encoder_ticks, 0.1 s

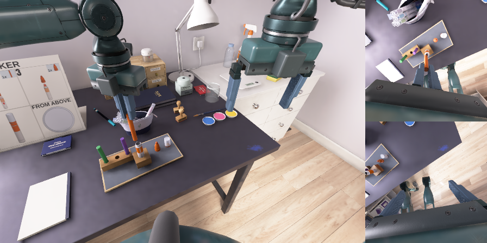R joints 130 48 -102 112 -59 97 -117, 371 -189 1011, 0 0 -100, 0 -100 0, 110. L joints 114 31 -98 98 112 -92 45, 438 103 951, -1 1 -100, -36 -93 0, 11. Torso joints 258. Base. Camera 113 -8 1195, 75 -7 -65, -9 -100 0
3530,2594,882,3326,1380,3149,720,110,3348,2397,932,3168,3317,1001,2565,11,258,0,0,2048

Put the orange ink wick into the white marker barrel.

3530,2595,882,3327,1380,3148,720,110,3338,2393,929,3174,3308,1014,2572,8,258,0,0,2048
